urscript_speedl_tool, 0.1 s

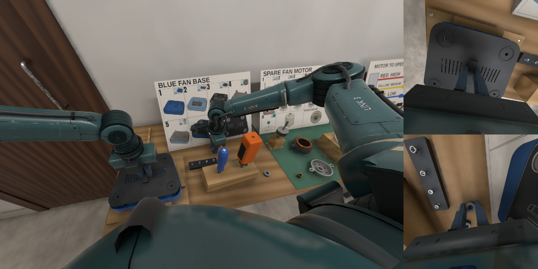R 55 486 382, 0 100 0, -28 0 96, 20. L -188 411 220, 0 100 1, 98 0 22, 15. Base. Head -19 46. Camera 501, 0 72 70, 100 0 0

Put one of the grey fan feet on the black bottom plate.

speedl(in_tool([0.000, 0.000, 0.000, 0.00, 0.00, 0.00]), a=5) # right
rq_move(228) # right
speedl(in_tool([0.002, -0.001, 0.013, 0.00, 0.00, 0.00]), a=5) # left
rq_move(240) # left
set_base([0.000, 0.000, 0.00])
set_head([0.00, 0.00])
